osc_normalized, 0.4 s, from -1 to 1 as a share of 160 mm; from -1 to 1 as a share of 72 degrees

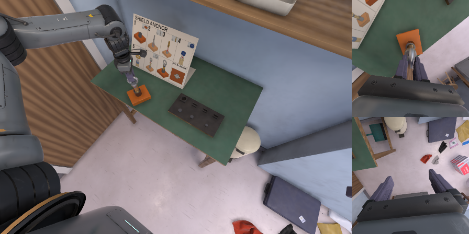R 448 -437 333, 1 1 -100, 1 -100 -1, 94. L 494 490 184, -1 0 -100, -81 -59 0, 19. Base. Head 33 66. Camera 210 33 770, 34 22 -91, 55 -84 0

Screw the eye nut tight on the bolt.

[0.000, 0.000, 0.000, 0.000, 0.000, 0.000, -1.00, 0.000, 0.003, 0.002, 0.001, -0.002, -0.020, -0.36, 0.000, 0.000, 0.000, 0.000, 0.000]
